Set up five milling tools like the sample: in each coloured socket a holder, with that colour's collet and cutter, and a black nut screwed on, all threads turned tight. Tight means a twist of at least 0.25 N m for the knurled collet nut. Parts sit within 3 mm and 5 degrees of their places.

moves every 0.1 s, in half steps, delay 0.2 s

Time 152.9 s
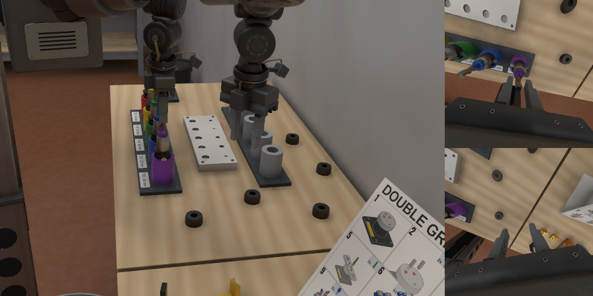C527 R517615488500600500580500440043e516519434 L468631543500600500522500402025e478534596

R576566503500488500500e518552513 L504436526
R593580503500482500508e520568520 L503446554500500500500
R602590504500478500500 L502460591
R603590506499474498500 L500472618
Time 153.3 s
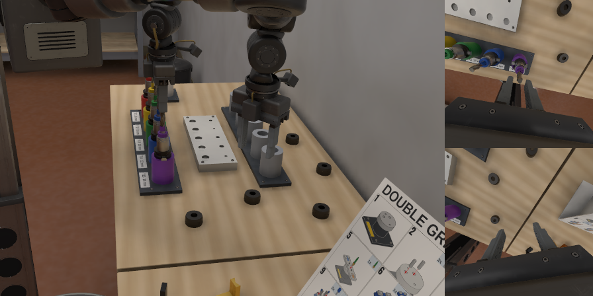C527 R528624488500600500584500445065e520528437 L468621546500600500522500402025e477525603

R603590508501472497500e525562548 L495478634
R601592507501472497500e521568556 L490484638e458476633
R598592504501476497500 L485488636
R592588501501480497500 L483490630
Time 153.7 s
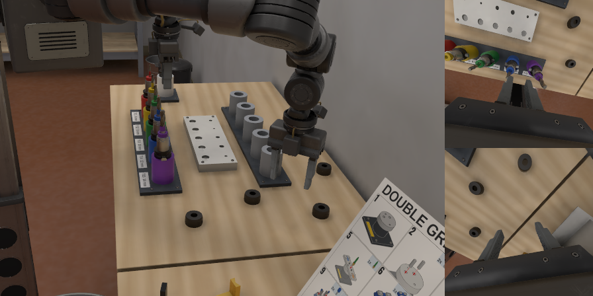C527 R551646490499600500593501464066e525541447 L467615573500600500522500402025e471520628

R573578500499484498500 L476494629
R550560502499488498500 L473494632
R527532503500492496500 L467494632e402494620
L461496630e392496611
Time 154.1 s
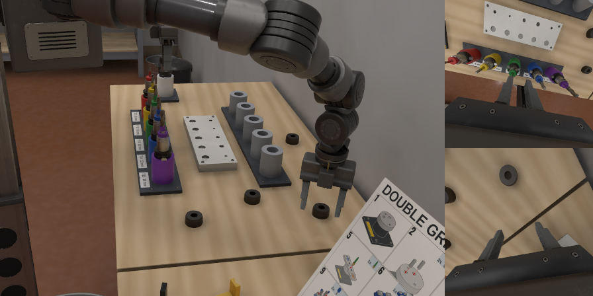C527 R565660489499600500597501474066e528553461 L464613597500600500521500402025e456519655

L456498626e381500605
L452500623
L450504623
L449506620
